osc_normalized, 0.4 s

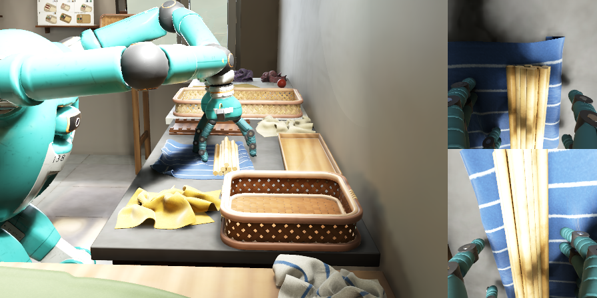R 568 -21 23, 11 0 -99, -99 0 -11, 106, tips 0 -62 146, 12 61 147, -12 61 147. L 548 69 24, 11 0 -99, 99 -1 11, 126, tips 0 75 145, 12 -73 147, -12 -73 147. Base. Camera 609 -1269 391, -4 96 -27, 100 4 0

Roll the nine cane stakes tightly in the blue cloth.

[-0.027, 0.002, 0.000, 0.000, 0.000, 0.000, -0.70, 0.000, 0.000, 0.000, 0.000, 0.001, -0.006, 0.000, 0.000, 0.000, -0.028, 0.001, 0.002, -0.003, -0.003, 0.001, -1.00, 0.000, 0.000, 0.000, 0.000, -0.009, 0.002, 0.000, -0.007, -0.003, 0.000, 0.000, 0.000]
